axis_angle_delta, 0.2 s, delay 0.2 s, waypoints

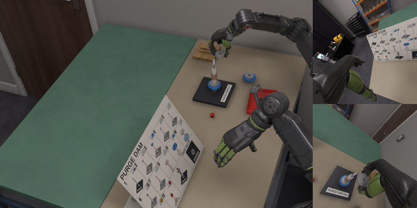R 365 -566 230, 0 0 -100, 71 -71 0, 37, tips 15 19 125, 24 71 126, 6 71 125, -10 42 56, -22 41 51. L 525 75 364, 0 0 -100, -100 0 0, 96, tips 15 12 123, 21 -106 124, 4 -106 125, -13 -107 122, -28 -104 102. Base. Camera 838 887 1459, -8 -71 -70, -97 21 -10

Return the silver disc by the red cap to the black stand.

right position: 0.5 0.0 0.0; rotation: 0.16 -0.60 -0.78 0.6; gripper: 2.3; thumb: 0.1 1.2 -0.2; index: -0.1 -0.6 -0.1; middle: 0.0 -0.6 -0.1; ring: 0.0 0.0 0.0; little: 0.1 -0.1 0.1
left position: 0.0 0.0 0.0; rotation: -0.72 -0.69 0.00 0.1
base: 0.0 0.0 -0.1
